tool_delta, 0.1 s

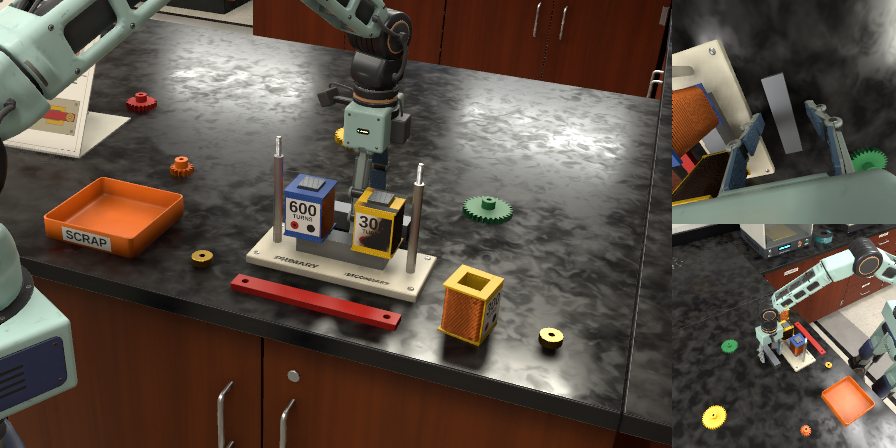R 76 621 1158, 1 100 0, 35 0 94, 74. Base. Camera 649, 2 48 87, 100 -5 0

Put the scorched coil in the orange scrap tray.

R500500497500500500500 B500500500
